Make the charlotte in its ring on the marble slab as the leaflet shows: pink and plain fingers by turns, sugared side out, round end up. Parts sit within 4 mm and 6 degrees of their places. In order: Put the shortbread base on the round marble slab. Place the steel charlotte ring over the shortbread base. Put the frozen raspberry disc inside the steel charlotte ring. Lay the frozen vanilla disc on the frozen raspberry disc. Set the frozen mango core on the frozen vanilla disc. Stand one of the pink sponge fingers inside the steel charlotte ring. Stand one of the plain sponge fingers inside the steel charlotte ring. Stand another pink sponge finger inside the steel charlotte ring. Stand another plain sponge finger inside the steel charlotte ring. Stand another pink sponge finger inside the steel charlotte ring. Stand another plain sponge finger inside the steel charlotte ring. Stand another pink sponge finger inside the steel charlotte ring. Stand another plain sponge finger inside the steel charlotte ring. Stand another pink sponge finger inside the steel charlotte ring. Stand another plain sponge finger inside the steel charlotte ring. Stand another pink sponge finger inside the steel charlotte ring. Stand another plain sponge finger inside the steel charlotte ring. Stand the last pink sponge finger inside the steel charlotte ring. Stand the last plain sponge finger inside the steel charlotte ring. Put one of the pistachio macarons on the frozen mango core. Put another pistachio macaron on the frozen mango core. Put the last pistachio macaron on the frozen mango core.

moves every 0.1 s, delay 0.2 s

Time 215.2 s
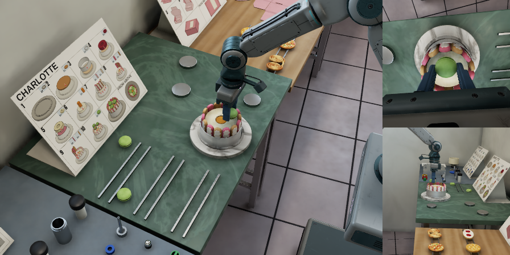C547 R529737485500600501454501411038e600630468

R499499499
hold
hold
hold
R501504500
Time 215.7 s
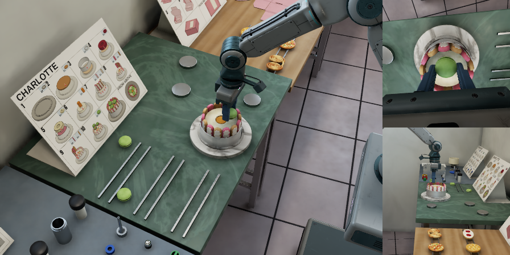C547 R529737485500600501454501411038e600630468

R501508500
R501513500
R500515501
R500514501
R500511500
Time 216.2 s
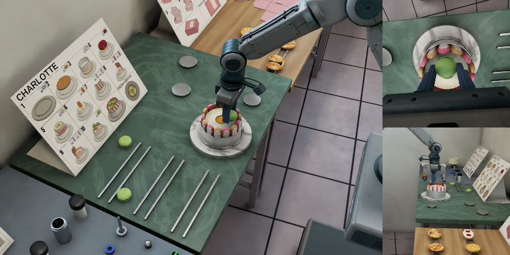C547 R529740485501600501454501411038e599631469

hold
hold
hold
R500500500
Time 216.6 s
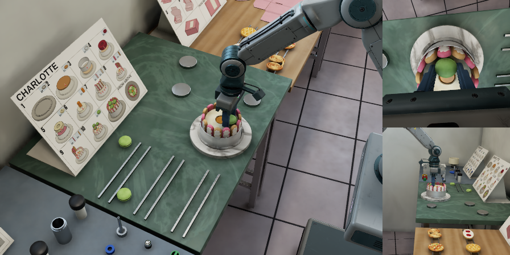C547 R529745485501600501454501411038e597633470

hold
R500500500500500500504
hold
hold
hold
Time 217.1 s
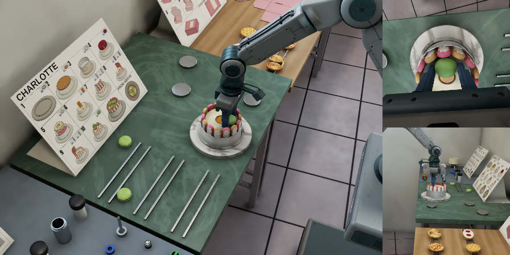C547 R529745485500600501454501411042e597633470

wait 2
R500492500
R499484500
R496476500
R491476499
R475483496500499502500
R458492492500498504505
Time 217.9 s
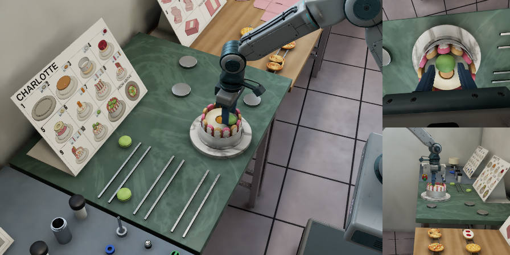C547 R528739485500600501454501411042e599631468

R443502486501497505500
R435507482501497506500
R434512476502496507500
R435514472502495508500
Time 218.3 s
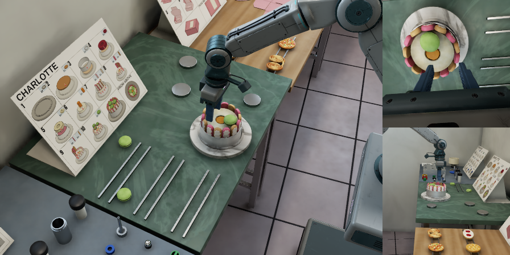C547 R513735482496600501456499410047e592635467

R438516466503494508500
R440517462503493507500
R444518456503493507500e466539477
R447519453503493508500
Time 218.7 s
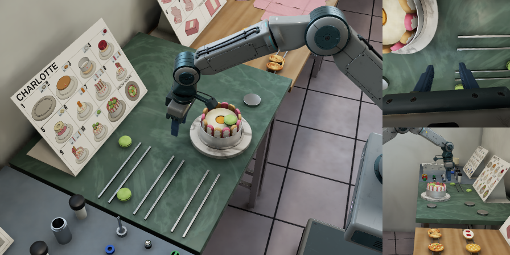C547 R487740472487599503462498407047e576649462

R452519448503492508500
R457519445503491508500
R464518445503491507500
R471517450503492507500
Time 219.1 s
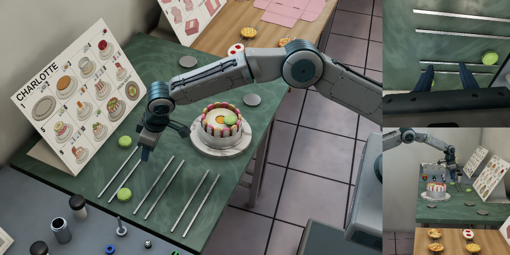C547 R465747454477597506472499404047e563665452

R480514461502494505500
R488511473501496504500
R494505487
hold
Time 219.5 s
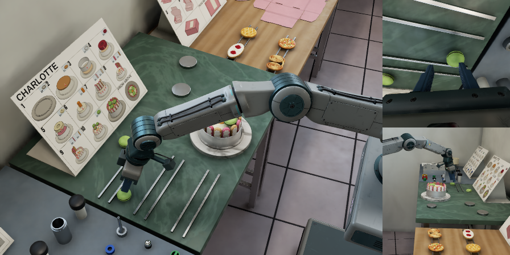C547 R452754433469595506483501401047e556678438

hold
R500500500
R500501500
R500506500
R500511500
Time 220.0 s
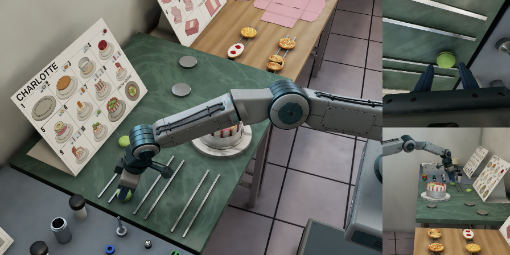C547 R451756430467594506484501401047e555680436

R500513500
R500512500
R501510501
R501507501
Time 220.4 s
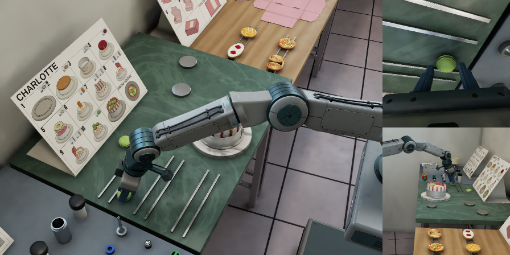C547 R451759430467594506484501401047e555682436

R500504500
R500501500
hold
R500499500500499500491
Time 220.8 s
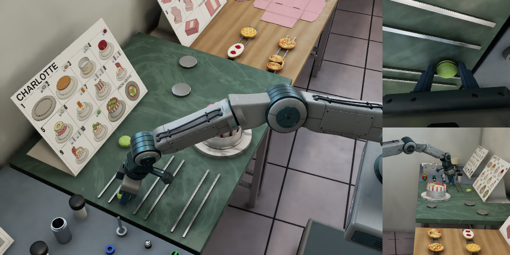C547 R451762430467594506484501401047e554683436

R500500500
hold
hold
hold
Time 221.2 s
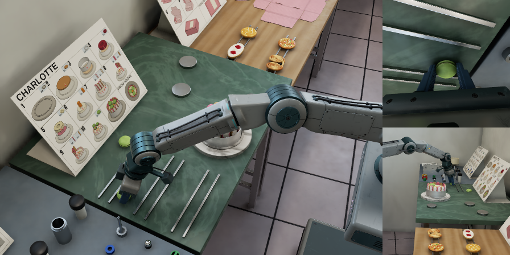C547 R451762430467594506485501401039e554684436

hold
hold
hold
R501501500
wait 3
R500500501500501500509
hold
R500500500
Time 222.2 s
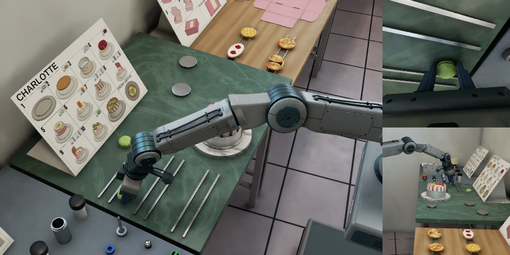C547 R451762430467594506485501401039e554683436

hold
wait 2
R500493500
R500487500
R500482500
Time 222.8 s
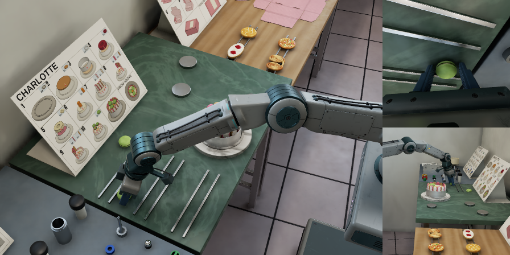C547 R451763430467594506484501401048e554683436

R500484500
R500489500
hold
hold
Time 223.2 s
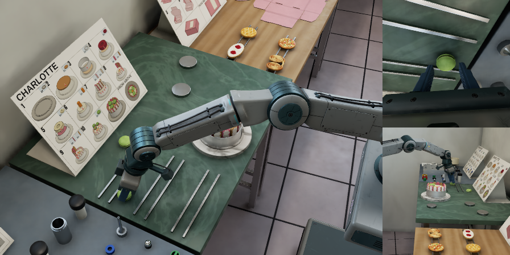C547 R451757430467594506484501401048e555680436

hold
R500506501
R500512501
R500515501
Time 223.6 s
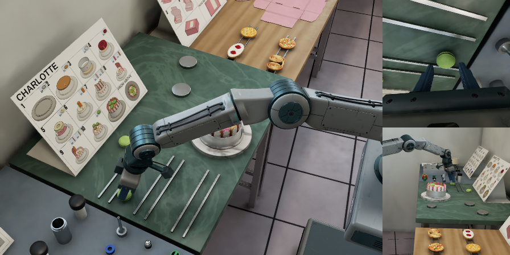C547 R451756430467594506484501401048e555680436

R500512500501499501500
R501509500
R501507500
R500504500
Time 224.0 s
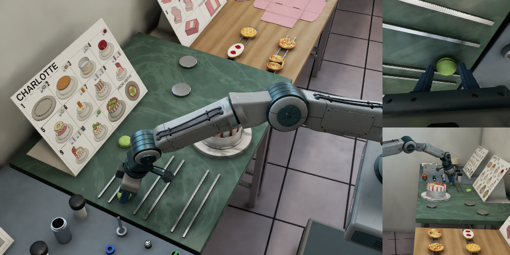C547 R451761430466594507485502401048e555682436

R500502500
hold
R500500500500500500490
hold
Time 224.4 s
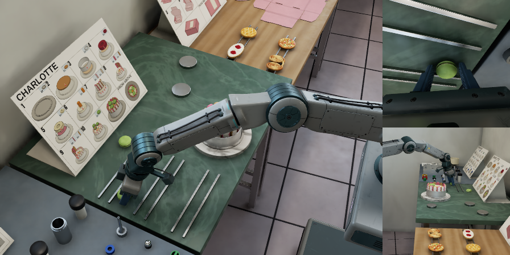C547 R451762430466594507485502401048e555682436

hold
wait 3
R500493501
R502486502499502500500
R508482510499506500500
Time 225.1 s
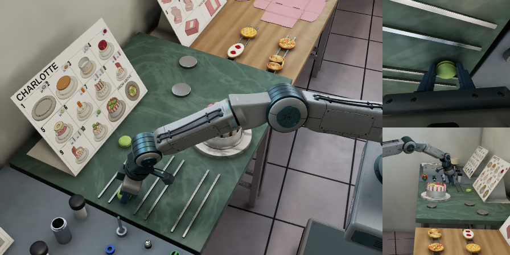C547 R451762430466594507485502401039e555682436

R515484519500510500500
R522483529500514500500
R529481535500518500500e517459514
R536479541500522499500
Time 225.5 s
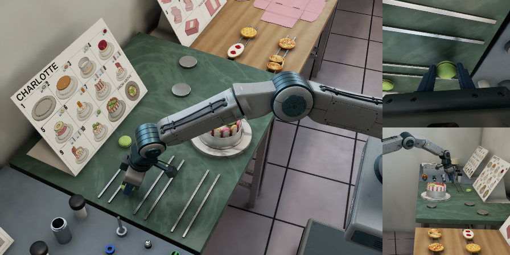C547 R455756435467594510476501403039e557675438

R540478545500525499500
R543478546500526500500
R545479547500526500500
R548480547500526499500
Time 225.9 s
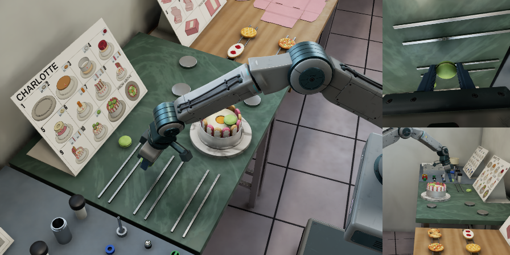C547 R470748452471594519447501415039e565657442

R549481546500527499500
R550482544500527499500
R551483543500527500500
R552485543500527499500
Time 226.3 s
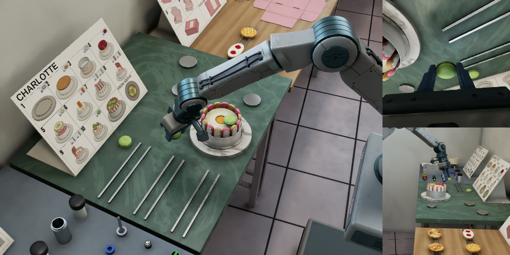C547 R490740470480594528419501441039e576642444

R553487541500528499500e523480506
R550492537500526499500
R544497531500522500500
R531505522500516500500
